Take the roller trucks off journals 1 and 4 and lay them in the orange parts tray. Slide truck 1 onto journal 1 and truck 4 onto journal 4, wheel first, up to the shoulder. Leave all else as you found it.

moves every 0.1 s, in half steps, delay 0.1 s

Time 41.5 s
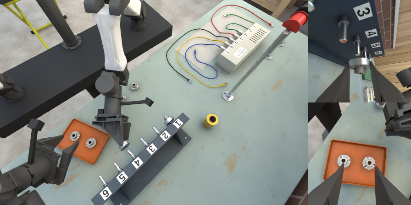C567 R430634275523585548593496464056 L474634270499517401485403483037

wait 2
L503480492
L507480491
L509480489
L509480487
L509480487
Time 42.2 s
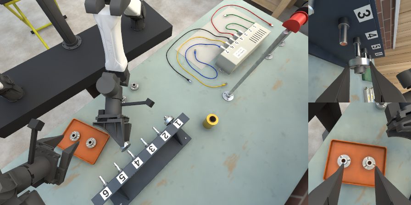C567 R430634275523585548593496464056 L475634269499517401485403483037

L507478487
L505478488
L505476488
L507476489
L509476487
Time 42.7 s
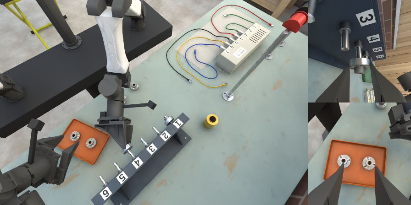C567 R430634275523585548593496464056 L477635267499517401485403483037

L511476485
L513478483
L513478483
L511480485
L509484489494498498500
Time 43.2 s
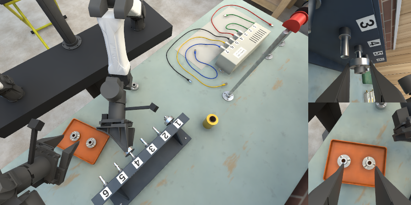C567 R430634275523585548593496464056 L479635265499517401485402484037

L509488491496498498500
L509492491498500500500
L509496489498500500500
L511500491
L511502491500500500500
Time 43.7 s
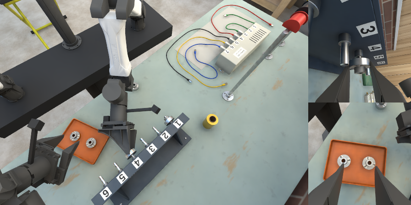C567 R430634275523585548593496464056 L480635263499517401485403483037

L511504491
L511504491
L509504493
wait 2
L509504493500498498519
hold
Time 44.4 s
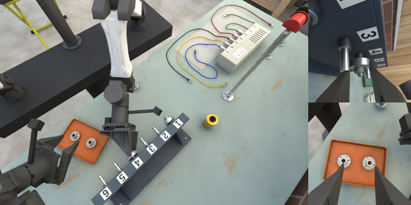C567 R430634275523585548593496464056 L481635262499517401485402483037

hold
L510506499502500500500
L504502502
L491498511
L482496521500500500500
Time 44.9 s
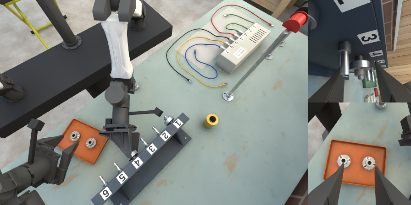C567 R430634275523585548593496464056 L481635261499517401485402484056

L473494530
L461488539498500502500
L452482550
L449474560
L450472566
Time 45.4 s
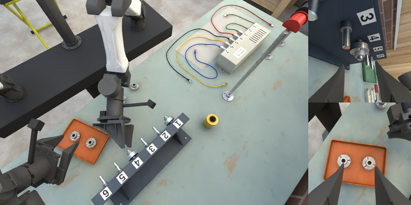C567 R430634275523585548593496464056 L474634270499517402485403483056

L457474559
L470482542
L484488525
L493492513
hold
